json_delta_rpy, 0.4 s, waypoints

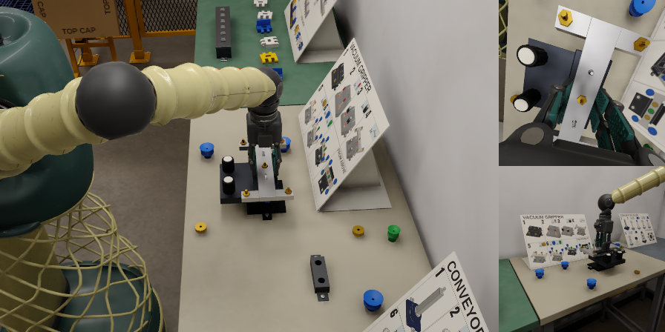R 662 -37 115, 0 0 -100, 99 11 0, 40. Camera 728 -1095 1017, -7 76 -65, 100 7 -3

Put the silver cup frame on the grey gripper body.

{"arm": {"position": {"x": 0.2, "y": -0.3, "z": -0.2}, "grip": 0.48}}
